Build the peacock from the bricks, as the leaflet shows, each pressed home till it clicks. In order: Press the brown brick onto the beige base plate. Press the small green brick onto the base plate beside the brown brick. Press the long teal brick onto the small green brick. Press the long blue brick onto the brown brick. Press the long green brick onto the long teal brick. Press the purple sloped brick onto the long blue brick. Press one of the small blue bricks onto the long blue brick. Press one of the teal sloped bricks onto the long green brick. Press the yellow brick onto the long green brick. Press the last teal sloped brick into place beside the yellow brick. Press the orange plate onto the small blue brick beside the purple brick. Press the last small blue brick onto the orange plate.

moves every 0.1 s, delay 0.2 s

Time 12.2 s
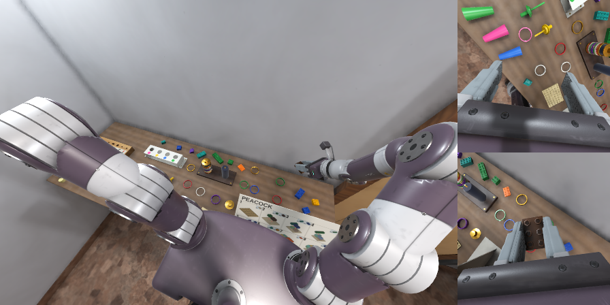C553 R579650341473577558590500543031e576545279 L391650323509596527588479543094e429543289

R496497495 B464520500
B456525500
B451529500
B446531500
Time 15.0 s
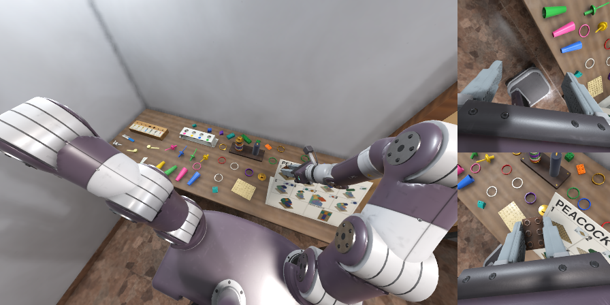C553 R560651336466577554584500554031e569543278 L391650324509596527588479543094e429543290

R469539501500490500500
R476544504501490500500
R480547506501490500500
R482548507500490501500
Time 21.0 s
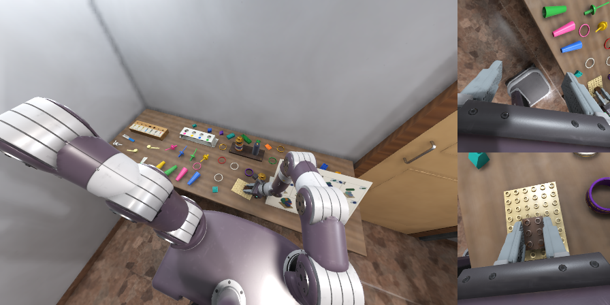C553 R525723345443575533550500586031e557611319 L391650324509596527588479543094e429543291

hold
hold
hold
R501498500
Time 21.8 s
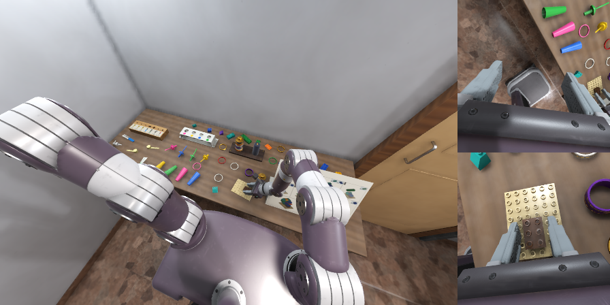C553 R525720344444576532550500586044e557608318 L391650323509596527588479543094e429543289

R501473506500499500500
R501470513500497500509
R501464519500497500500
R501458522500497500500
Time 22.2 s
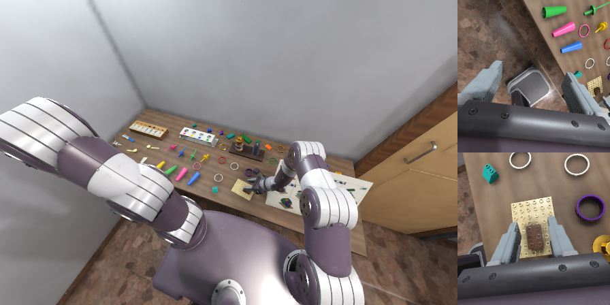C553 R525708346444577532550500587044e557596317 L391650323509596527588479543094e429543289

R500457523500496500500
R500458522500496500500
R501467517500497500500
R501477511
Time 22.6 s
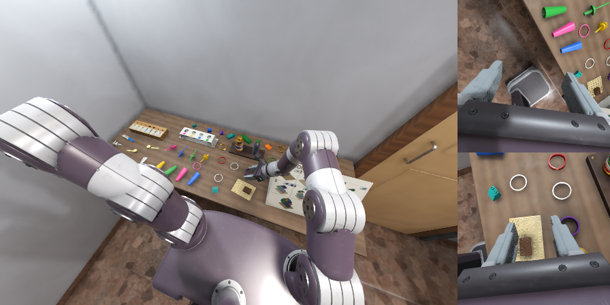C553 R525690356443577529545500589053e557582315 L391650323509596527588479543094e429543289

R501488505500499501500
R501495501
hold
hold
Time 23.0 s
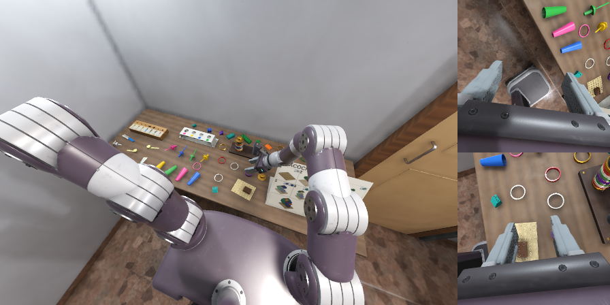C553 R525682360442577528543500590053e557576313 L391650323509596527588479543094e429543289

R500500499
B507502500
B518505500
B530509500
B541513500
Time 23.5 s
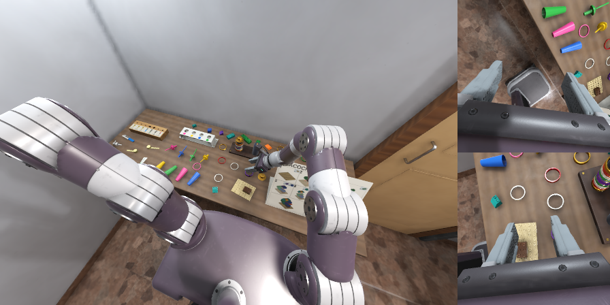C553 R525681361442576528543500590053e557576314 L391650324509596527588479543094e429543290

B551515500
B557517500
B559518500
B560518500
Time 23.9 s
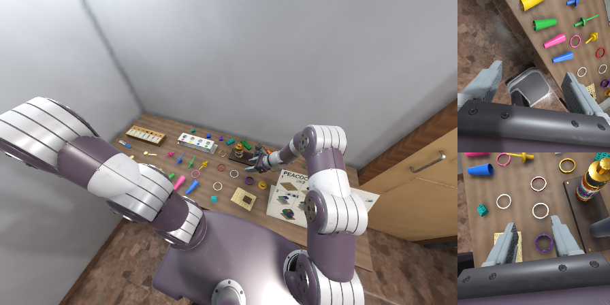C553 R525682361442576528543500590053e557576314 L391650324509596527588479543094e429543291

B558517500
B552516500
B543513500
B534510500
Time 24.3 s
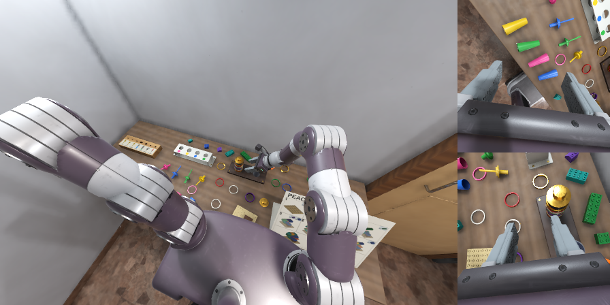C553 R525682360442577528543500590053e557576316 L391650323509596527588479543094e430543292

B523507500
hold
hold
hold
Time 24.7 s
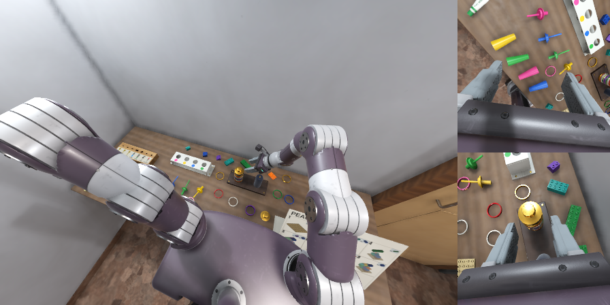C554 R525682359442577527543500590053e557575311 L391650322509596527588479543094e429543287

hold
hold
hold
hold
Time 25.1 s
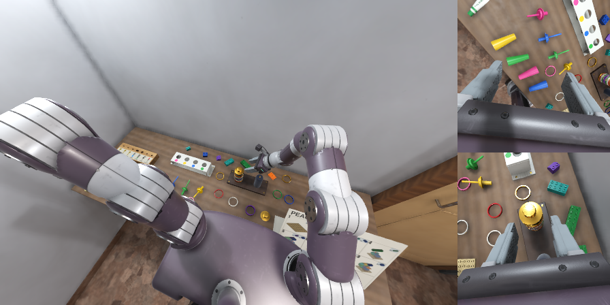C553 R525681361442576528543500590053e557576314 L391650324509596528588479543094e429543290

hold
hold
hold
R514499506
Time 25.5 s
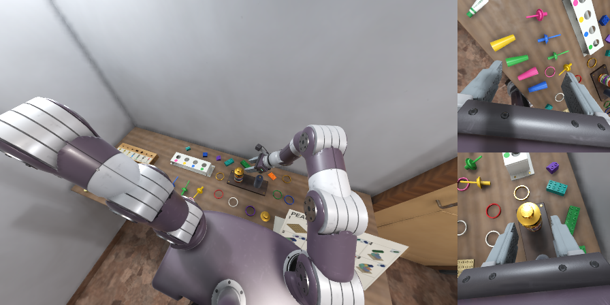C553 R525682360442577528543500590053e557576312 L391650323509596527588479543094e429543289

R529500513
R540501518
R544502520
R544509520
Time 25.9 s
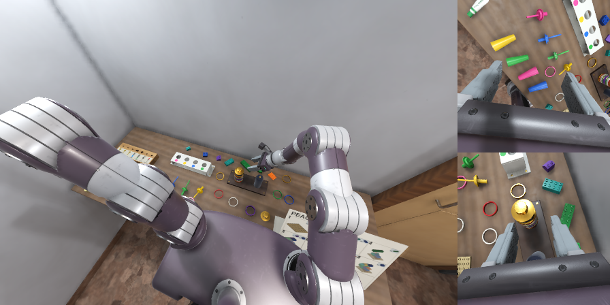C553 R531682363442576528543500590053e561577313 L391650323509596527588479543094e430543289

R540519518
R531531515
R523541511
R514547505
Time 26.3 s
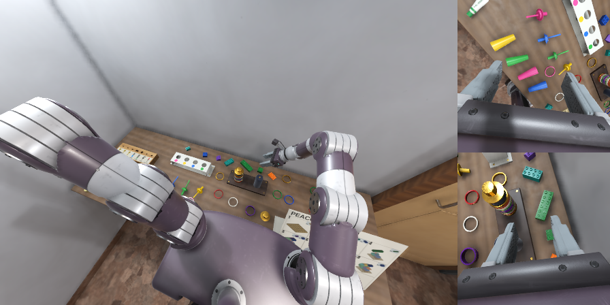C553 R549686372441576527543500590053e572587316 L391650323509596527588479543094e429543289

R506547502
R502538500
R500527499
R499513499
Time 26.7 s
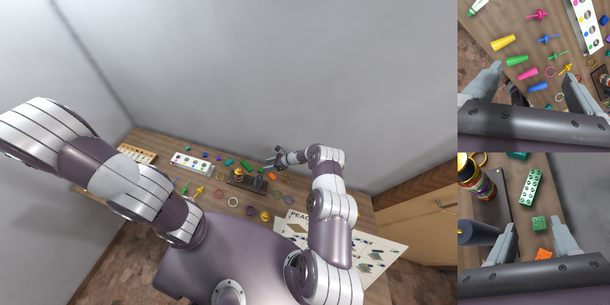C553 R556703375441576527543501591053e577607318 L391650323509596527588479543094e429543289

R499504499
hold
hold
R494505503
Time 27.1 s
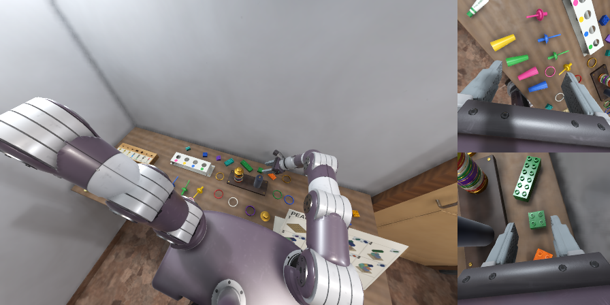C553 R556713375442576528543500590053e577614318 L391650323509596527588479543094e429543289

R488511508
R485514509
R486514509500501499500
R492514505
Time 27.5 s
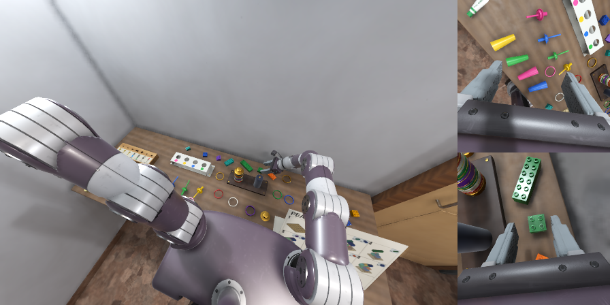C553 R553716377442576527543500590053e575618319 L391650323509596527588479543094e429543289

R498514501
R501511499
R501507499
hold
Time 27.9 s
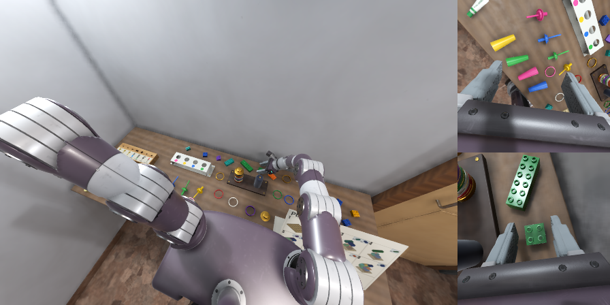C553 R549722379443577527543500590053e572626319 L391650323509596527588479543094e429543289

hold
R500499499500500500460
R501499499500500500460
R501499499501500500465
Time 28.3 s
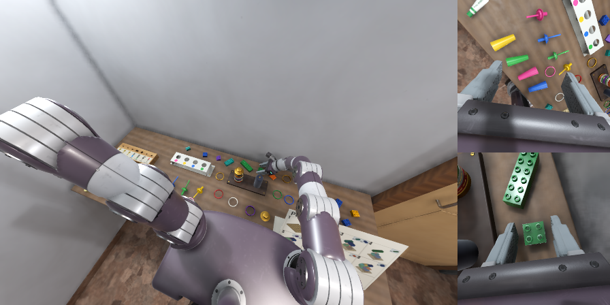C553 R549724380443577528544500590053e571628318 L391650323509596527588479543094e429543289

hold
hold
hold
R499484498
